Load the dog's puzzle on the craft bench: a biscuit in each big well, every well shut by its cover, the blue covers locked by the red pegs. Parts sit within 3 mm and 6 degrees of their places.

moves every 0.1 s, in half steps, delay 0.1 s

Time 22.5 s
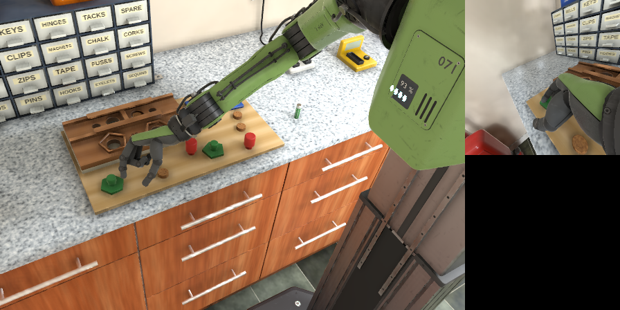C546 R460687411476569432406500534025t515519624i515575625m506543574r490540566e552620466

R499506540500496500500
R498502520
R501502508
R500500502
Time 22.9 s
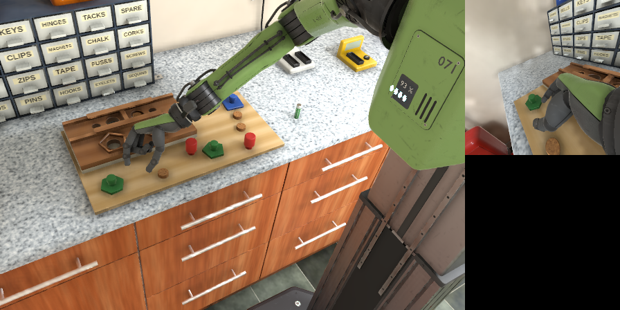C546 R460689421478569431405500530025t515519624i515575625m506543574r490540566e549615470

hold
hold
R500500500
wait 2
R511500504500494500500
R525502509500488500500
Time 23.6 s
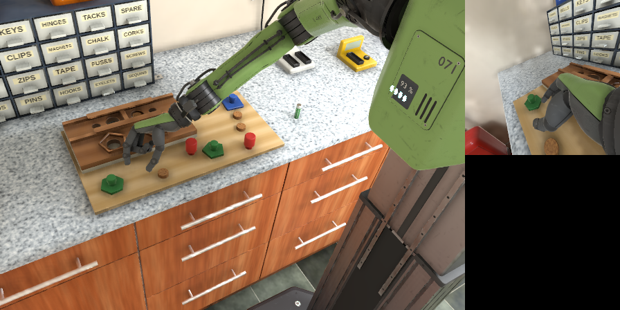C546 R460689421478569431405500530025t515519624i515575625m506543574r490540566e549615470

R540506517500482500500
R551510519500478500500
R554522518
R545532510
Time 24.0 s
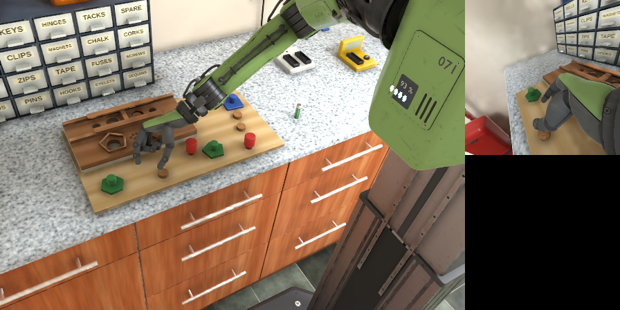C546 R467690424486569429402500519025t515519624i515575625m506543574r490540566e551611473

R528534501500504500500
R511528494500508500500
R501518494
R499510496500504500500
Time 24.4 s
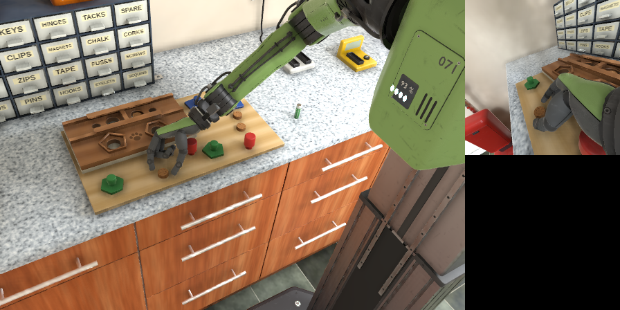C546 R474697425486569429402500520025t515519624i515575625m506543574r490540566e556615470

hold
hold
Rt499504500i500496500
Rt499512500i500488500
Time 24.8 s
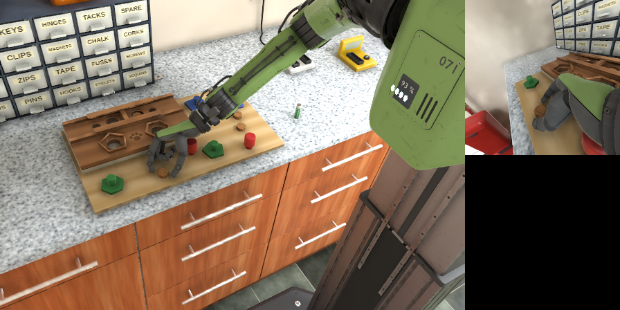C546 R474697425484569429402500522025t516519624i515575625m506543574r490540566e556617469

Ri500488500
Rt499503499i500496499
Rt500507498i501490497m500500499r500500499
Rt500511497i501486496m500500497r500500497
